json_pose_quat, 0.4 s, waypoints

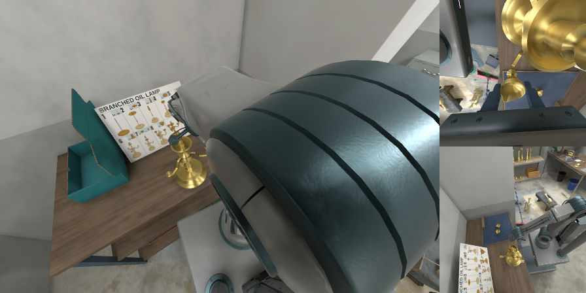R 339 3 223, 7 -29 -95, 97 24 0, 45. Base. Head -25 52. Camera -8 119 677, 56 -26 -79, -42 -91 0
{"arm": {"position": [0.339, 0.003, 0.223], "rotation": [0.118, 0.611, 0.777, -0.093], "gripper": 0.045}, "base": [0.000, 0.000, 0.000], "head": [-0.434, 0.907]}

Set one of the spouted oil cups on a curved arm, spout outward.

{"arm": {"position": [0.338, 0.007, 0.215], "rotation": [0.118, 0.611, 0.777, -0.092], "gripper": 0.035}}
